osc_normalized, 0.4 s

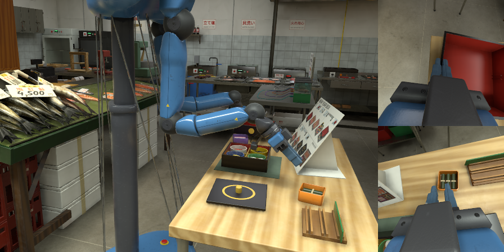R 470 -440 949, 62 -36 -70, -50 -87 0, 20. L 554 335 905, 41 57 -71, 81 -59 -1, 6. Base. Camera -138 -1411 1345, 21 94 -25, 98 -21 2

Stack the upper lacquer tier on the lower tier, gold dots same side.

[0.000, 0.000, 0.000, 0.000, 0.000, 0.000, 0.57, -0.079, -0.379, 0.247, -0.001, 0.007, -0.397, 1.00, 0.000, 0.000, 0.000]
